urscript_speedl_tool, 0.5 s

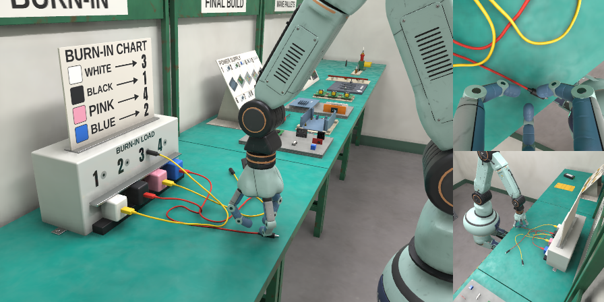R 83 453 725, 3 100 -1, 97 -4 -24, 29, tips 0 -23 133, 19 11 132, -19 11 132. Base. Camera 1254, 1 36 93, 100 -3 0

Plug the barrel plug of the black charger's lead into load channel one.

speedl(in_tool([0.003, -0.003, 0.042, 0.00, 0.00, 0.00]), a=5)
rq_move(203)
set_thumb([0.000, 0.000, 0.000])
set_index([0.000, 0.000, 0.000])
set_middle([0.000, 0.000, 0.000])
set_base([0.000, 0.000, 0.000])
